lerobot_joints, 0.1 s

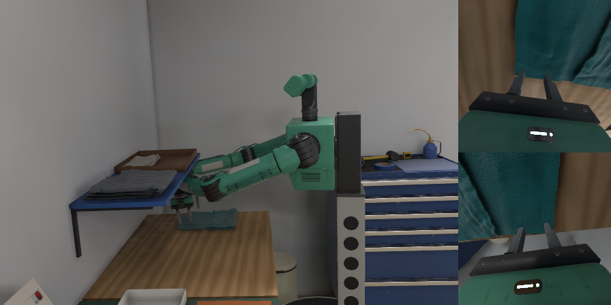R joints 68 24 -75 61 72 -89 -64, 713 -197 50, -9 -1 -100, 98 17 -9, 42. L joints 68 8 -78 58 71 -88 -32, 689 21 47, -8 -1 -100, -98 -16 8, 42. Torso joints 640. Base. Camera -27 1944 753, 23 -96 -18, -97 -23 -5
{"right_j1.pos": 67.5, "right_j2.pos": 24.0, "right_j3.pos": -75.3, "right_j4.pos": 61.5, "right_j5.pos": 72.1, "right_j6.pos": -88.8, "right_j7.pos": -64.0, "right_grip.pos": 38, "left_j1.pos": 68.2, "left_j2.pos": 8.1, "left_j3.pos": -78.3, "left_j4.pos": 57.6, "left_j5.pos": 71.2, "left_j6.pos": -87.6, "left_j7.pos": -32.5, "left_grip.pos": 38, "t1.pos": 640.2, "forward.pos": 0.0, "left.pos": 0.0, "turn_left.pos": 0.0}

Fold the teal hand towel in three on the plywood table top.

{"right_j1.pos": 67.3, "right_j2.pos": 22.9, "right_j3.pos": -75.0, "right_j4.pos": 59.1, "right_j5.pos": 69.8, "right_j6.pos": -84.5, "right_j7.pos": -65.2, "right_grip.pos": 38, "left_j1.pos": 68.4, "left_j2.pos": 7.8, "left_j3.pos": -78.8, "left_j4.pos": 56.0, "left_j5.pos": 68.4, "left_j6.pos": -84.5, "left_j7.pos": -33.4, "left_grip.pos": 38, "t1.pos": 640.3, "forward.pos": 0.0, "left.pos": 0.0, "turn_left.pos": 0.0}
